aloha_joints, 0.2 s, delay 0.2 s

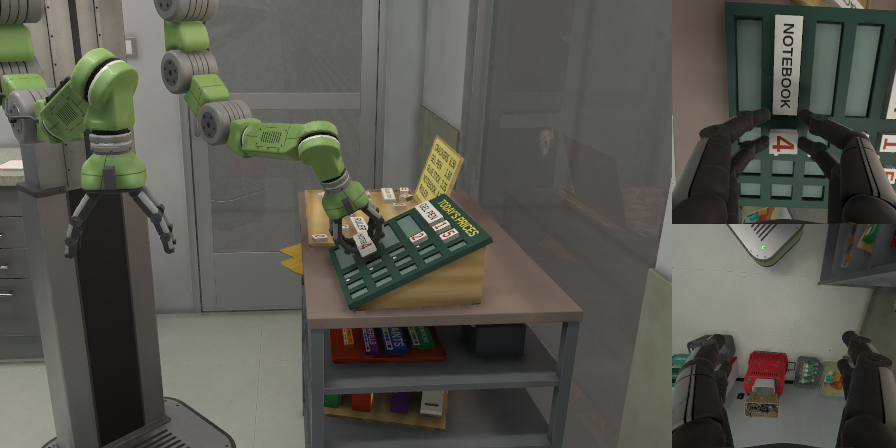R joints 4 -16 76 53 119 149 62, 495 -230 210, 0 0 -100, 61 80 0, 126, tips 18 -74 147, 18 74 147, -18 74 147, -18 -74 147. L joints -2 -1 42 56 117 111 19, 547 294 91, 9 45 -89, 56 72 42, 30, tips 18 23 147, 18 -23 147, -18 -24 147, -18 23 146. Torso joints 844. Base. Camera 1389 -689 565, -65 69 -32, 73 69 1
[-0.034, -0.022, 0.734, 0.969, 2.045, 1.938, 0.332, 0.24, 0.018, 0.023, 0.147, 0.018, -0.023, 0.147, -0.018, -0.024, 0.147, -0.018, 0.023, 0.146, 0.077, -0.276, 1.329, 0.920, 2.079, 2.595, 1.084, 1.00, 0.018, -0.074, 0.147, 0.018, 0.074, 0.147, -0.018, 0.074, 0.147, -0.018, -0.074, 0.147, 0.844, 0.000, 0.000, 0.000]

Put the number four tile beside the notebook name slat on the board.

[-0.033, 0.032, 0.674, 0.931, 2.077, 1.866, 0.370, 0.24, 0.018, 0.022, 0.146, 0.018, -0.023, 0.147, -0.018, -0.019, 0.145, -0.018, 0.018, 0.145, 0.078, -0.278, 1.331, 0.921, 2.080, 2.596, 1.083, 1.00, 0.018, -0.074, 0.147, 0.018, 0.074, 0.147, -0.018, 0.074, 0.147, -0.018, -0.074, 0.147, 0.844, 0.000, 0.000, 0.000]
